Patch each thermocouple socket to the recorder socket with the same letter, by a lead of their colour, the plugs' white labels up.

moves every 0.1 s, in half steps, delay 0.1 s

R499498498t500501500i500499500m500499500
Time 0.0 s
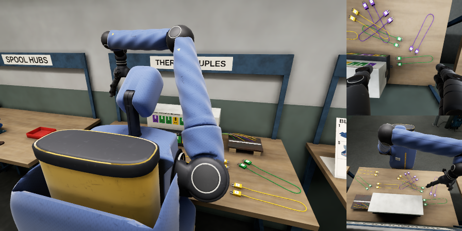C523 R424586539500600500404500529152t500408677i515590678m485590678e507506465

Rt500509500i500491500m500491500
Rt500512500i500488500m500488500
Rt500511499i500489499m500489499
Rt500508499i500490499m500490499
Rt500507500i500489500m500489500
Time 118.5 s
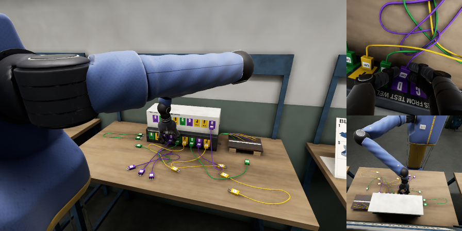C523 R493658515509596528401508506020t500477675i515519677m485520678e556529424

Rt500509497i500494497m500492497
Rt500521491i500485493m500482493
Rt500529486i500478490m500477490
Rt500528486m500477490
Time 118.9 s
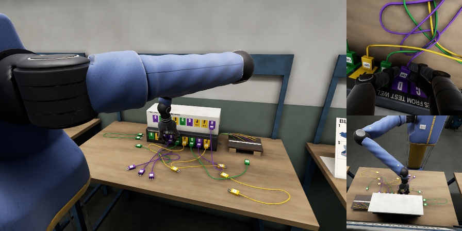C523 R493658515509596528401508506017t500479675i515518676m485519677e556529424

hold
Rt500527487
hold
Ri500481493
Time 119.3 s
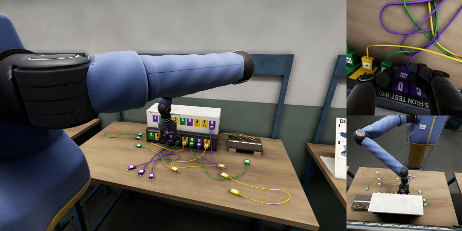C523 R493658515509596528401508507015t500480675i515516675m485518677e556529424

hold
hold
R503494498503492501500
R509494496504482499500
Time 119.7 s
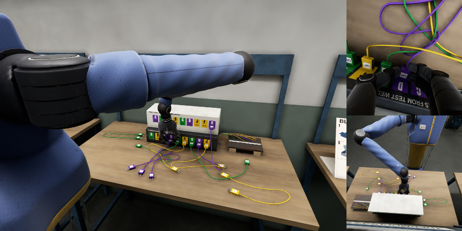C523 R493658515509596528400508506014t500480675i515515676m485518677e557529422

R512494499504480499500
R509494503502486499500
R507494507502492499500t500525488m500477490e504496495
R505496511t500523489i500481493m500477491
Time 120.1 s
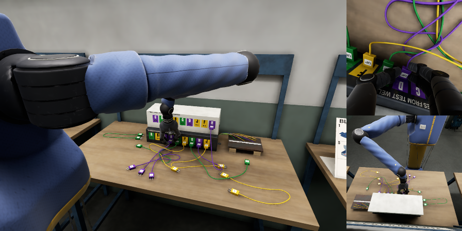C523 R494658514505595530400507495014t500482674i515516676m485519678e559529420

R507496514i500482493m500477491
R507496517t500522490m500478491
R509496516t500521490i500482493
Rt500520491m500478492
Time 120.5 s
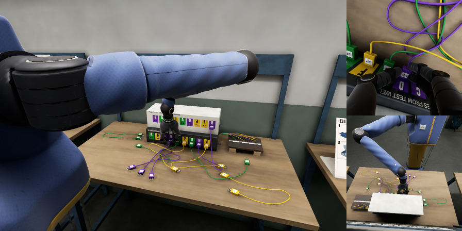C523 R495658515505595530400507494014t500483674i515518677m485521678e558528420

Rt500519492i500482494
Rt500518492m500478492
R506496515i500482494
Rt500517492i500483494m500479492
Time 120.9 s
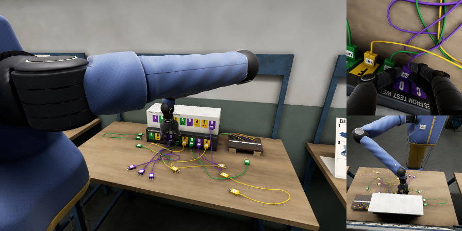C523 R495658515505595529400507494014t500484675i515519677m485521678e558528420

R506498515t500516493m500479493
R506498515i500484495m500480493
R506498515t500515493
hold
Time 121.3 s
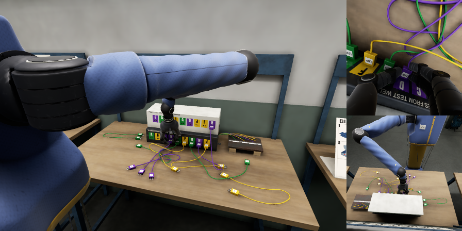C523 R495658515505595530400507494014t500483675i515519677m485521678e558529420

Ri500484495
Rt500514494m500481493
hold
Ri500485495
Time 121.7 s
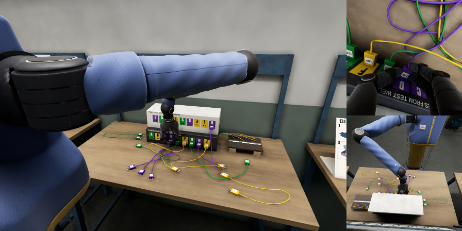C523 R495658515505595530400507494014t500483675i515519677m485521678e558529420

R503500508t500509496i500489497m500486495
R500498500t500499500i500498499m500495498
R498498501t500492502i500504501m500502500
Rt500491502i500505501m500503500
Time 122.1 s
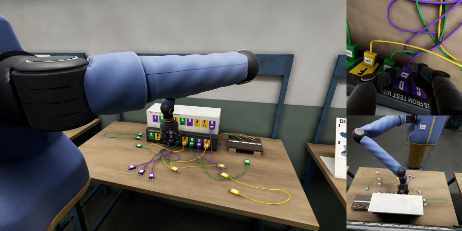C523 R495658515505595530400508494015t500482675i515519677m485521678e559529420

R498490501t500490502i500505501m500503500
R498484501t500487503i500506501m500504500
R497480492501494502500t500486503i500507501
R494484477498486501500t500487502i500505500
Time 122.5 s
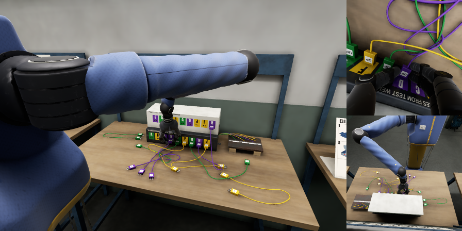C523 R494657515506595531401508494025t500478676i515525678m485524678e559528420

R493482461496468501500t500487502i500501500e520484469
R487478450494450499500i500499500e524482461
R481476440493436500500i500498500e525478458
R471478437492428498500t500502500
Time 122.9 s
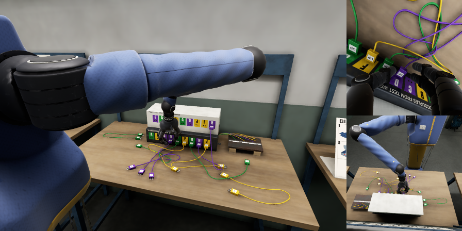C523 R493653509499596529404507472040t500466678i515529678m485527678e563525414

R467480438492422498500t500507499
R463480440491418497500
R462484439491414494500e498474501
R461486440491410494500e490470514
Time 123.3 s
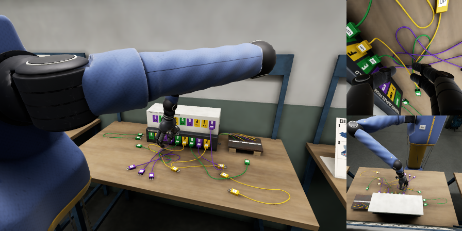C523 R486649496487597519433505426035t500469677i515527678m485527678e565520408

R458490439493408493500t500501500e481466528
R456492440494408492500
R453492440494408492500
R455496441495410489500
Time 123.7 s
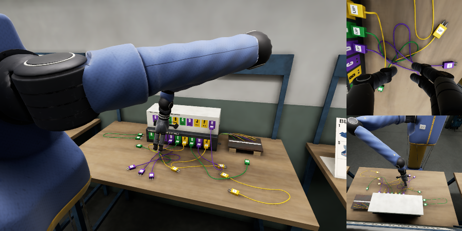C523 R477647482484599503502503400034t500471677i515527678m485527678e560512416

R453496443498412490500e460470552
R452498441500414490500e458470551
R453498440500418490500e460476547
R452500438502422492500e460484545
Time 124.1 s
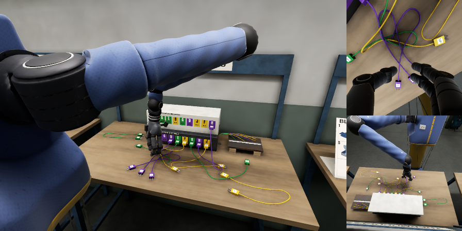C523 R469647471491599495554501416033t500471677i515527678m485527678e554507424

R452506441503428493500e464492542
R456510443503436493500e473518535
R463518450504452495500e489550522
R472524463503468498500e499546513
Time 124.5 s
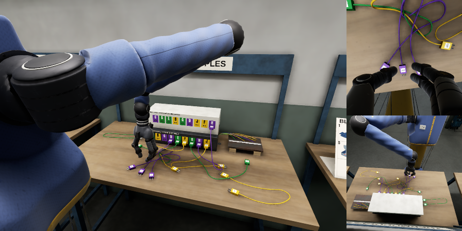C523 R460648459500600495590498456033t500471677i515527678m485527678e546505433

R484522480502482499500e495532511
R489518491e499520506
R495510496
hold
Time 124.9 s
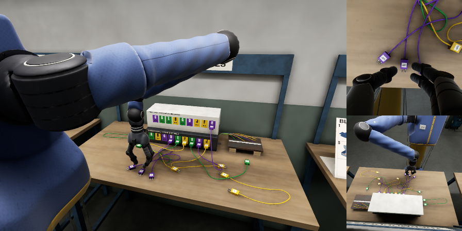C523 R456653454502600496596497471033t500471677i515527678m485527678e544513436

hold
hold
R497514499
R500530500
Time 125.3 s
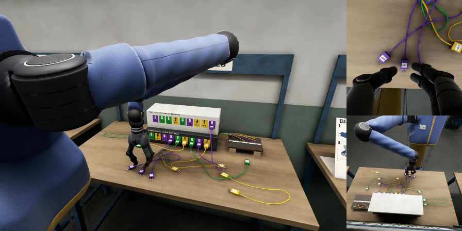C523 R456654454501600496595497470033t500471677i515527678m485527678e545513436

R500538500
R500536500
R499530498
R499524498500500500500t500505500i500495500m500495500
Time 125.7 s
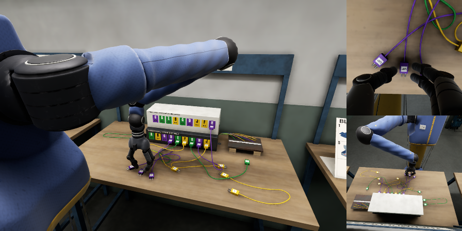C523 R457661454501600496595497470033t500471677i515527678m485527678e544519437

R497514499t500506500i500494500m500494500
R496508498t500506500i500494500m500494500
Rt500506500i500494500m500495500
R501504497t500506498i500495498m500495498
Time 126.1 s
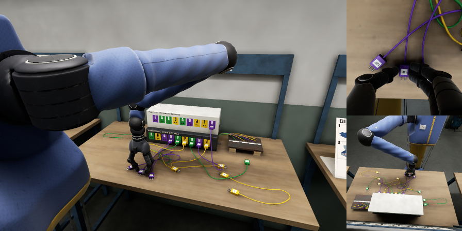C523 R456665454501600496595498470024t500475677i515522678m485522678e544522437

Rt500517493i500488495m500487495
Rt500526488i500481492m500481492
Rt500525489i500483493m500483493
Rt500525489i500482493m500482493
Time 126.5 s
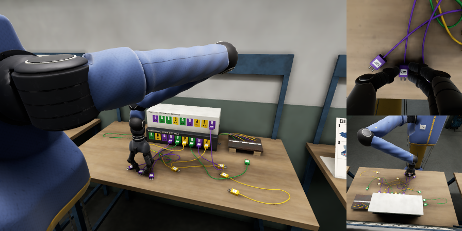C523 R456665454501600496595498470019t500478676i515520677m485519678e545522437

Rm500481492
Rt500525489i500481493
hold
R501494497
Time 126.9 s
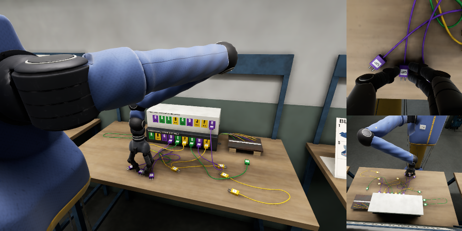C523 R457665454501600496595498470019t500478676i515520677m485519677e545522437

R501484497499504498500e502488496
R498468501500518500500e504478492
R498452504500534500500e511470485
R504438512500552500500e517466476
